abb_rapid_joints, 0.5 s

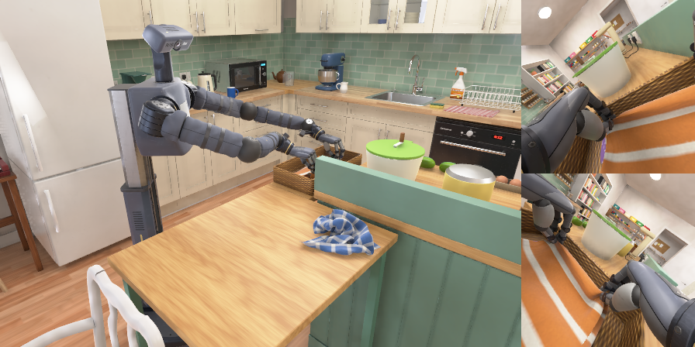R joints 68 -1 -93 70 7 -86 101, 655 56 80, 43 -9 -90, 85 -29 43, 0, tips 17 40 124, 22 53 127, 4 45 124, -12 47 122, -27 49 109. L joints 67 26 -72 38 127 -31 -62, 782 184 80, 32 -31 -90, -72 54 -44, 0, tips 11 -41 122, 21 -51 126, 5 -55 124, -13 -47 122, -28 -49 109. Torso joints 750. Base. Camera 428 -1376 679, -1 92 -40, 100 0 -2
T_ROB_R: MoveAbsJ [67.9,-1.3,-92.7,70.4,6.6,-85.9,101.2], vmax, fine, tool0;
T_ROB_R: g_MoveTo 0.0;
T_ROB_R: Set_thumb [17.0,40.2,124.1];
T_ROB_R: Set_index [22.2,53.3,126.5];
T_ROB_R: Set_middle [3.7,45.2,124.3];
T_ROB_R: Set_ring [-12.1,46.7,121.6];
T_ROB_R: Set_little [-27.2,48.9,109.2];
T_ROB_L: MoveAbsJ [67.1,25.7,-71.9,38.1,127.1,-31.0,-62.4], vmax, fine, tool0;
T_ROB_L: g_MoveTo 0.0;
T_ROB_L: Set_thumb [11.5,-40.7,122.1];
T_ROB_L: Set_index [21.4,-50.7,125.8];
T_ROB_L: Set_middle [4.6,-55.3,123.6];
T_ROB_L: Set_ring [-13.0,-47.1,121.8];
T_ROB_L: Set_little [-27.8,-49.1,109.4];
Set_torso [749.6];
Set_base [0.0,0.0,0.0];

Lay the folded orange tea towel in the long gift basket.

T_ROB_R: MoveAbsJ [67.0,-1.8,-93.4,67.9,4.8,-85.1,102.6], vmax, fine, tool0;
T_ROB_R: Set_thumb [18.8,67.7,110.6];
T_ROB_R: Set_index [18.8,31.3,117.3];
T_ROB_R: Set_middle [4.3,40.4,121.3];
T_ROB_R: Set_ring [-12.1,46.8,121.6];
T_ROB_R: Set_little [-27.1,49.7,109.2];
T_ROB_L: MoveAbsJ [65.9,22.0,-68.1,32.2,128.6,-32.2,-68.6], vmax, fine, tool0;
T_ROB_L: Set_thumb [18.2,-62.1,112.0];
T_ROB_L: Set_index [19.0,-31.6,116.8];
T_ROB_L: Set_middle [4.4,-52.1,122.0];
T_ROB_L: Set_ring [-12.8,-47.4,121.4];
